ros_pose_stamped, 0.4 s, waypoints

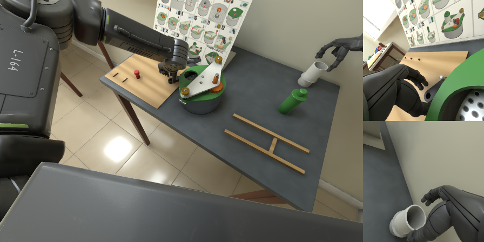R 687 -451 111, 0 0 -100, 98 20 0, 63, tips 13 2 104, 20 77 106, 5 77 105, -9 33 55, -18 33 50. L 582 137 34, 0 0 -100, -82 -57 0, 33, tips 12 -16 104, 20 -62 105, 5 -62 105, -8 -34 56, -18 -33 50. Base. Head 10 60. Camera 120 10 487, 49 9 -87, 17 -98 0
right_pose: {position: {x: 0.6873, y: -0.4508, z: 0.1107}, orientation: {x: 0.631, y: 0.775, z: 0.001, w: 0.002}}
right_gripper: {position: 0.0629}
right_thumb: {thumb_x: 0.0127, thumb_y: 0.0015, thumb_z: 0.1044}
right_index: {index_x: 0.0199, index_y: 0.0769, index_z: 0.1055}
right_middle: {middle_x: 0.0051, middle_y: 0.0771, middle_z: 0.1054}
right_ring: {ring_x: -0.0087, ring_y: 0.0334, ring_z: 0.0554}
right_little: {little_x: -0.0177, little_y: 0.0330, little_z: 0.0501}
left_pose: {position: {x: 0.5819, y: 0.1372, z: 0.0336}, orientation: {x: -0.885, y: 0.465, z: 0.000, w: 0.001}}
left_gripper: {position: 0.0326}
left_thumb: {thumb_x: 0.0121, thumb_y: -0.0165, thumb_z: 0.1042}
left_index: {index_x: 0.0201, index_y: -0.0618, index_z: 0.1055}
left_middle: {middle_x: 0.0053, middle_y: -0.0617, middle_z: 0.1050}
left_ring: {ring_x: -0.0084, ring_y: -0.0340, ring_z: 0.0556}
left_little: {little_x: -0.0182, little_y: -0.0330, little_z: 0.0503}
base: {forward: 0.0000, left: 0.0000, turn_left: 0.000}
head: {pan: 0.176, tilt: 1.047}

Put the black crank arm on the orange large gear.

right_pose: {position: {x: 0.6867, y: -0.4501, z: 0.1112}, orientation: {x: 0.631, y: 0.775, z: 0.000, w: 0.002}}
right_gripper: {position: 0.0630}
right_thumb: {thumb_x: 0.0126, thumb_y: 0.0015, thumb_z: 0.1044}
right_index: {index_x: 0.0206, index_y: 0.0771, index_z: 0.1055}
right_middle: {middle_x: 0.0052, middle_y: 0.0776, middle_z: 0.1055}
right_ring: {ring_x: -0.0088, ring_y: 0.0333, ring_z: 0.0554}
right_little: {little_x: -0.0174, little_y: 0.0330, little_z: 0.0502}
left_pose: {position: {x: 0.5822, y: 0.1361, z: 0.0189}, orientation: {x: -0.886, y: 0.464, z: -0.003, w: 0.002}}
left_gripper: {position: 0.0328}
left_thumb: {thumb_x: 0.0122, thumb_y: -0.0163, thumb_z: 0.1042}
left_index: {index_x: 0.0195, index_y: -0.0611, index_z: 0.1046}
left_middle: {middle_x: 0.0053, middle_y: -0.0611, middle_z: 0.1041}
left_ring: {ring_x: -0.0085, ring_y: -0.0340, ring_z: 0.0549}
left_little: {little_x: -0.0180, little_y: -0.0330, little_z: 0.0504}
base: {forward: 0.0001, left: 0.0000, turn_left: 0.000}
